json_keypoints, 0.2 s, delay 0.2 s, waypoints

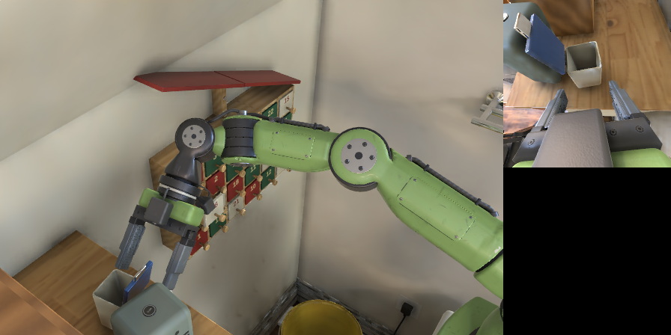R 544 257 1194, -12 76 -64, 99 16 0, 77. Camera 102 579 1846, 45 -62 -64, -80 -59 0
{"arm": {"points": [558.4, 166.3, 1270.9, 496.1, 249.3, 1193.5, 592.1, 264.6, 1193.6]}}

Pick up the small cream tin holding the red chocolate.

{"arm": {"points": [553.5, 212.6, 1252.0, 491.5, 296.3, 1175.0, 587.7, 310.5, 1174.4]}}
